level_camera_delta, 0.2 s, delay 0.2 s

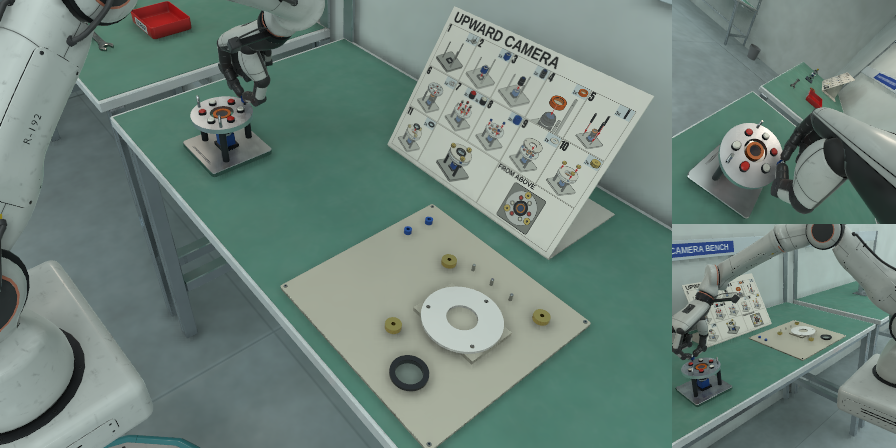R -185 622 1052, -5 100 6, -66 -8 75, 0, tips 26 51 155, 26 79 157, 9 62 97, -14 58 86, -31 57 78. Camera 720, 0 68 73, 100 0 0

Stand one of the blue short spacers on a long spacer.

R499507500500500500500t500503499i500498500m500500500r500500500l501500500
